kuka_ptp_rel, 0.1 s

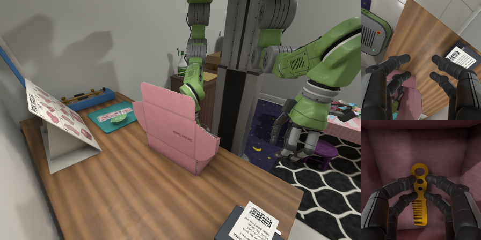R joints -38 17 59 9 27 -98 62, 530 123 806, 6 0 -100, 99 10 6, 15, tips 18 -15 146, 18 16 146, -18 13 146, -18 -14 146. L joints 35 1 86 27 69 -149 -119, 505 442 988, 7 -10 -99, 85 52 1, 37, tips 18 26 146, 18 -27 146, -18 -27 147, -18 26 146. Torso joints 707. Base. Camera 929 478 1287, -60 -60 -54, -70 71 -1

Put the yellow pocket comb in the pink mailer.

R: PTP_REL {A1 0.01, A2 0.06, A3 -0.05, A4 -0.03, A5 -0.01, A6 0.02, A7 -0.02}
R: GRIP(0.0)
L: PTP_REL {A1 -0.01, A2 0.05, A3 -0.06, A4 -0.01, A5 -0.02, A6 0.02, A7 -0.01}
L: GRIP(37.2)
